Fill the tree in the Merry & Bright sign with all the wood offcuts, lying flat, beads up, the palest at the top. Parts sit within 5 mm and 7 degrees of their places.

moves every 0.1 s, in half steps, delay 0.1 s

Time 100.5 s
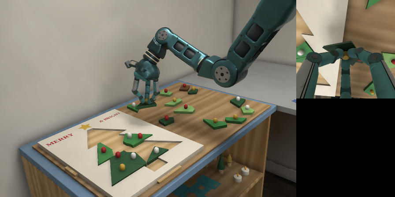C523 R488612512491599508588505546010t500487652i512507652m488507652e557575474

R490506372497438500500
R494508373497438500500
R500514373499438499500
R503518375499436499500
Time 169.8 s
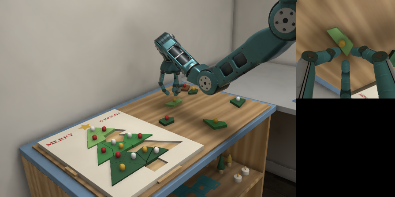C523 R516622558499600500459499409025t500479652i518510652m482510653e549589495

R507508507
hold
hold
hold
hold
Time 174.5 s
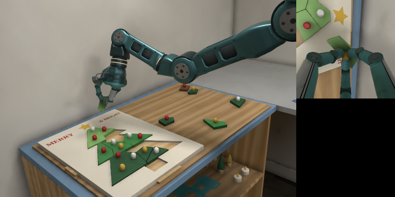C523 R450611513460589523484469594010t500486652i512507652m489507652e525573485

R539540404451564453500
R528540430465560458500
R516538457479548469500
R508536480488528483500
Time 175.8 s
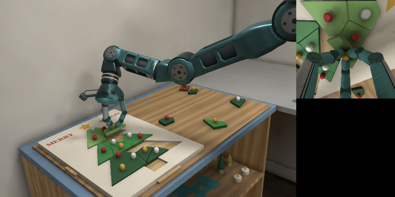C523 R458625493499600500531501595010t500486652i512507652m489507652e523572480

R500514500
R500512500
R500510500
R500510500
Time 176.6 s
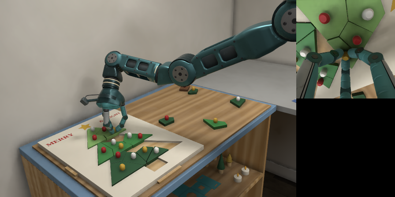C523 R458630493499600500532501595010t500486652i512507652m489507652e523574480

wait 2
Rt500510495i487491492m513492492
Rt500504498i494496497m505497497
Rt500499500i501500500m499500500
Rt500499500
Rt500499500i502501500m499501500
Rt500498500i502501500m498501500
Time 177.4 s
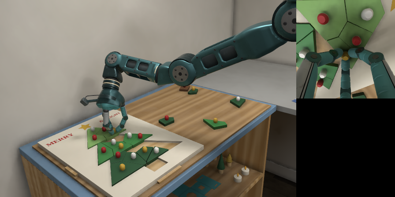C523 R458631493499600500533501595013t500485652i513507652m488507652e523573480

Rt500496500i504502500m495503500
Rt500494500i505503500m495503500
Rt500494500i505503500m494503500
Rm496503501
R500500500t500497501i503502501
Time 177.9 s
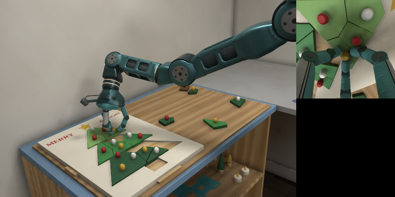C523 R458631493499600500533501595024t500479652i518510652m483510652e523573480

R500490500t500499500i501500500m499501500
R501476501t500505498i493496497m506497497
R509464517500512500500t500511496i486492494m513493494
R521458539499526501500t500500501i501500501m499501501
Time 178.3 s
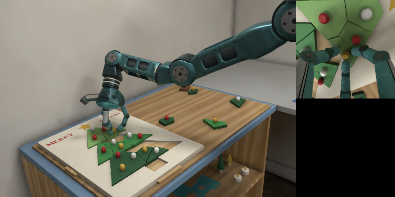C523 R458629493499600500533501595026t500478652i518510652m482510651e523573480

R537464568499546504500t500499501i502501501m498501502
R550474595497560506500t500495503i507504504m494504504
R558484610497566506500t500498501
R559488615497564506500i502501501
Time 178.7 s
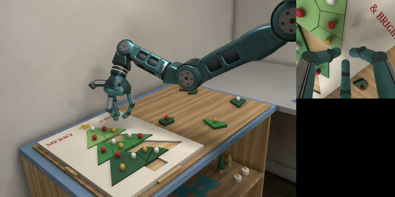C523 R465621506496600499559503581021t500480652i516509651m484509652e531580485

R559492612499562504500
R559494612500560503500
R562496612502556504500
R565496612502554504500
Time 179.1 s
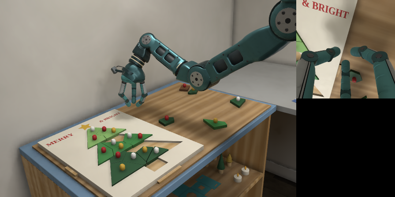C523 R477619530493600500588506547024t500479653i517510652m483510653e541584494

R566498610502552504500
R568498609502552504500
R569500604503550503500
R572500604504548504500
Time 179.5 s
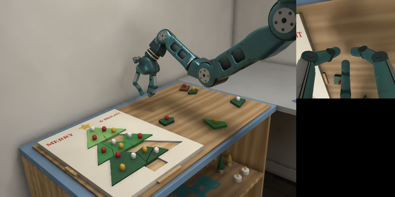C523 R490619553490599504599509510024t500479653i517510652m483510653e550584501

R573500603504546504500
R577502601503546503500
R580502599504546501500
R583504596504546501500
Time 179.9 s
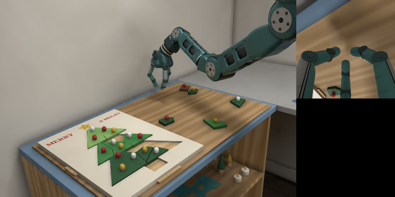C523 R506619574490599509596512476024t500479653i517510652m483510653e558581509

R583506593504544501500
R583508590504542501500
R575510577504538501500
R564512564504532501500
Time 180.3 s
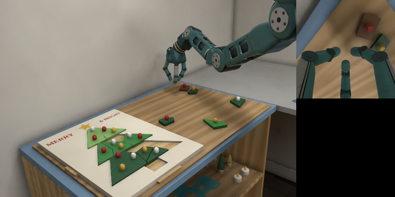C523 R523620594492599514584514447024t500479653i517510652m483510653e565575516

R545514543504522501500
R527514526503512500500
R512510511501506499500
R504504504
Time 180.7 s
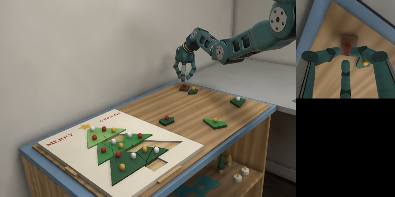C523 R534623604494598517573516434024t500479653i517510652m483510653e569570520

hold
hold
R500512500
R499524501
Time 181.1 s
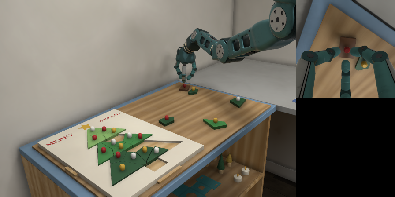C523 R534624605495598517573515433024t500479653i517510652m483510653e569570520

R499532501
R499530501
R500524500
R501516499
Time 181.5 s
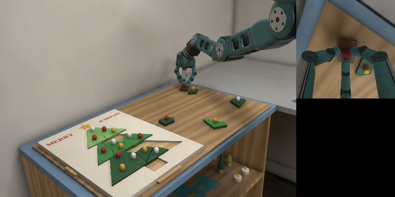C523 R534630605495598517573515433024t500479653i517510652m483510653e568568521

R501508499
R500504500
hold
hold
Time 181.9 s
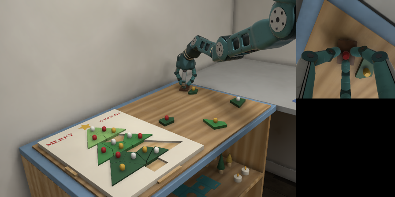C523 R534632605495598517573515433024t500479653i517510652m483510653e568568521

Rt500503500i498499500m503498500
Rt500505500i496498500m505497500
Rt500505500
Rt500505500i496498500m505497500
Rt500505500i496498500m505497500
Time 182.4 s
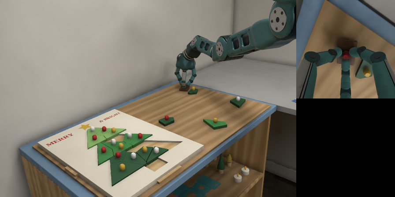C523 R534632605495598517573515433017t500483653i515509652m486508653e568568521

Rt500503500i498499500m501499500
Rt500505498i494496497m507496496
Rt500509494i488493492m513493491
Rt500513492i483490489m517490488
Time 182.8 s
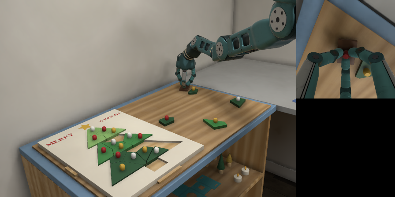C523 R534631605495598517573515433012t500486653i513508653m488507653e568568521

Ri484491490m516491490
Rt500512494
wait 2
R500496500
R500482500e501490499
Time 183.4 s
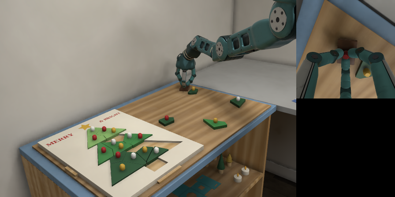C523 R534632605495598517573515433010t500486652i512507652m489506652e568568521

R500466500e501474499
R500450500e501466499
R501452499e503466497
R501458499e501464499
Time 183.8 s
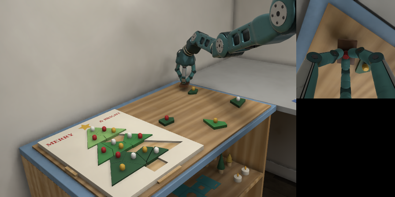C523 R534625605495598517573516433010t500486652i512507652m489506652e568564521

R500462500e500462500
R500464500e500460500
R500462500e500458500
R500464500e500456500
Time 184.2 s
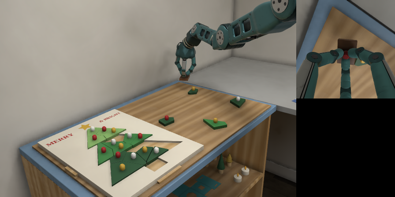C523 R534617605495598517573515433010t500486652i512507652m489506652e568556520

R500476500e499460501
Re500478500
hold
hold
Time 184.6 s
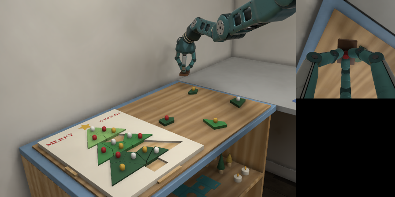C523 R534612605495598517573515433010t500486652i512507652m489506652e568548521

hold
hold
R491498492501492499500
R483498481501480496500
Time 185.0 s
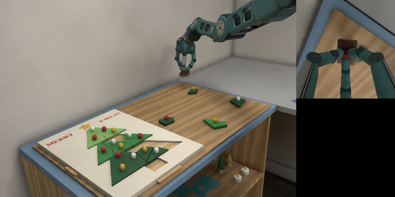C523 R534612605495598517573515433010t500486652i512507652m489506652e568549521

R469502463501462493500
R459502447503444489500
R449504429505426486500
R446504418507414481500
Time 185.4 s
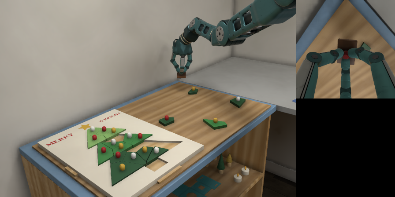C523 R529612598495598517588512454010t500486652i512507652m489506652e567554517

R450506411508408480500
R457506412511404480500
R464508413511402480500
R468508414511404480500
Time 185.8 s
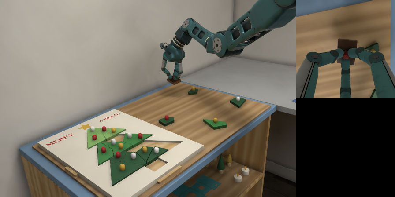C523 R519613583497598521600502508010t500486652i512507652m489506652e563562510

R474508414509404479500
R474508417511404477500
R462504433522408483500
R444500452534412488500
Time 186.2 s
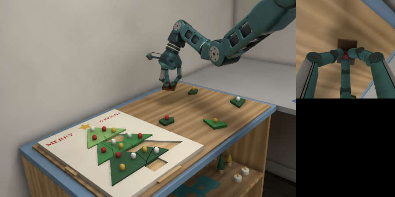C523 R513615565494596527571485569010t500486652i512507652m489506652e559568504

R428494465544414492500
R420488468549416492500
R420486462551416487500
R421484452549416483500
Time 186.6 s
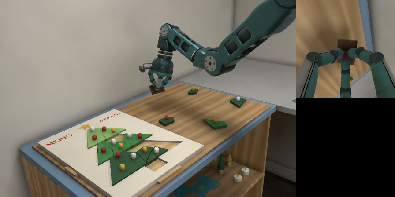C523 R501614556480588544515459590010t500486652i512507652m489506652e552573494

R425482440548418479500
R429482430547418473500
R434484418546418469500
R440486407543418466500
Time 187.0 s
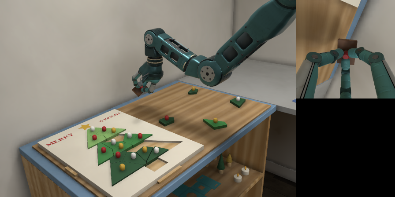C523 R484610546460574554460432562010t500486652i512507652m489506652e546577482

R447486394543420464500
R455488385540420461500
R466492379537424458500
R474494376533426457500
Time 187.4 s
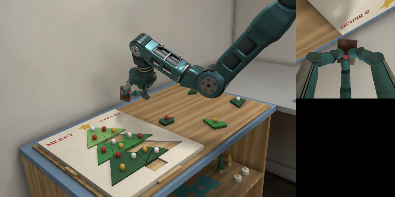C523 R470607522445569547420439497010t500486652i512507652m489506652e543581468

R486498373530428457500
R496500371527430457500
R508504372524430457500
R515508374520432456500
